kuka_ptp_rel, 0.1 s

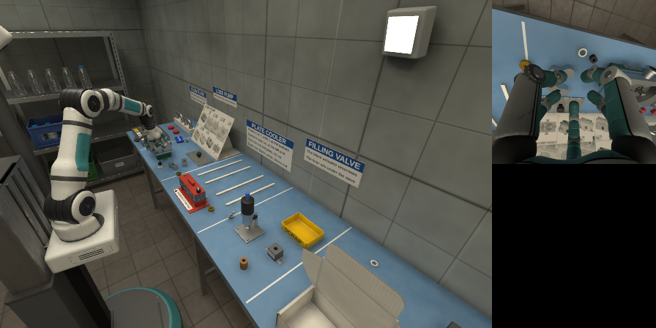R joints -56 26 90 0 50 -2, 411 522 157, 13 18 -97, 51 83 22, 45, tips 0 -30 146, 29 -9 147, 18 25 147, -18 25 147, -29 -9 146. Torso joints 644. Base. Camera 323 -829 786, 38 77 -51, 90 -44 0

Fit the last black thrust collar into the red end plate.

PTP_REL {A1 -1.23, A2 4.99, A3 -6.97, A4 0.10, A5 5.18, A6 -0.80}
